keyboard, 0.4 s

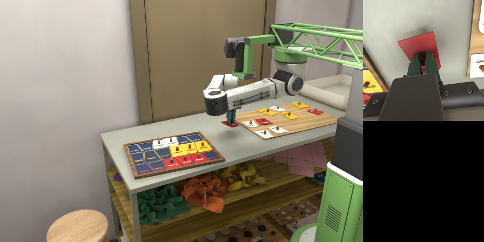R 250 684 1578, 0 100 0, 94 0 34, 12. Base. Camera 762, -1 39 92, 100 3 0

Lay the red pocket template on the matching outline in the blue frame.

> a51 s78 e3 x12
